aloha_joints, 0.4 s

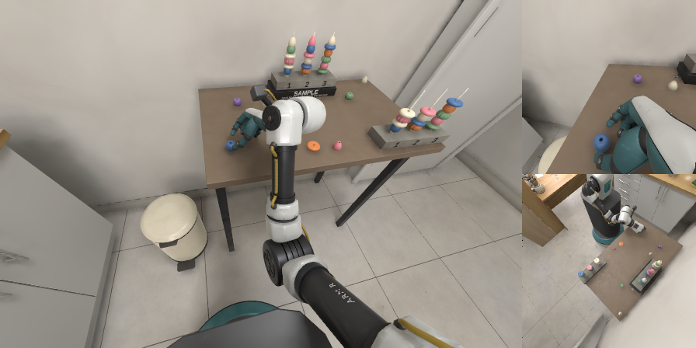R joints 51 -8 112 22 -101 32, 622 -72 39, 3 64 -77, 100 -5 0, 28, tips 15 17 124, 15 76 126, 6 44 74, -10 40 66, -21 39 60. Torso joints 138. Base. Head -14 37. Camera 207 -23 409, 59 -20 -79, -24 -97 7
[0.894, -0.135, 1.951, 0.378, -1.770, 0.554, 0.29, 0.015, 0.017, 0.124, 0.015, 0.076, 0.126, 0.006, 0.044, 0.074, -0.010, 0.040, 0.066, -0.021, 0.039, 0.060, 0.138, 0.000, 0.000, 0.000, -0.247, 0.640]

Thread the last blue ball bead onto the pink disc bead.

[0.850, -0.174, 1.931, 0.337, -1.717, 0.513, 0.20, 0.015, 0.024, 0.123, 0.015, 0.068, 0.124, 0.006, 0.044, 0.072, -0.010, 0.040, 0.064, -0.021, 0.039, 0.058, 0.138, 0.000, 0.000, 0.000, -0.247, 0.640]
